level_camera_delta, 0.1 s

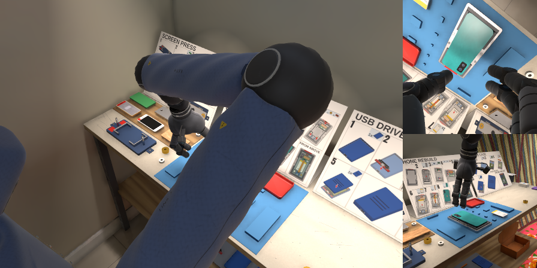R -22 730 756, 24 96 13, -95 21 22, 59, tips 0 -41 177, 15 40 178, -15 40 178. Camera 860, -1 66 75, 100 1 0

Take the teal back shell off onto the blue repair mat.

R509510493499525513501t500500500i500500500m500500500
